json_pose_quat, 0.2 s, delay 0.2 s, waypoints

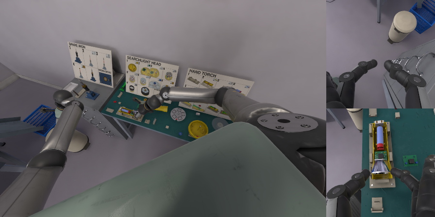R 555 -16 80, 41 48 -78, 75 -66 -1, 38, tips 0 -29 145, 23 88 141, 0 26 146, -23 92 138. L 657 435 107, 4 54 -84, 100 -7 0, 12, tips 0 16 145, 23 -102 129, 0 -14 146, -23 -101 131. Base. Head -23 57. Camera 119 -27 748, 49 -21 -84, -39 -92 0
{"right": {"position": [0.555, -0.016, 0.080], "rotation": [0.142, -0.860, -0.388, -0.300], "gripper": 0.038, "thumb": [0.000, -0.029, 0.145], "index": [0.023, 0.088, 0.141], "middle": [0.000, 0.026, 0.146], "ring": [-0.023, 0.092, 0.138]}, "left": {"position": [0.657, 0.435, 0.107], "rotation": [0.192, -0.702, -0.654, -0.208], "gripper": 0.012, "thumb": [0.000, 0.016, 0.145], "index": [0.023, -0.102, 0.129], "middle": [0.000, -0.014, 0.146], "ring": [-0.023, -0.101, 0.131]}, "base": [0.000, 0.000, 0.000], "head": [-0.406, 1.002]}

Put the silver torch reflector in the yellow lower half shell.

{"right": {"position": [0.555, -0.019, 0.071], "rotation": [0.139, -0.860, -0.389, -0.298], "gripper": 0.024, "thumb": [0.000, -0.025, 0.144], "index": [0.023, 0.093, 0.137], "middle": [0.000, 0.020, 0.145]}, "left": {"position": [0.658, 0.435, 0.106], "thumb": [0.000, 0.015, 0.145], "middle": [0.000, -0.013, 0.147], "ring": [-0.023, -0.102, 0.129]}, "head": [-0.396, 1.001]}
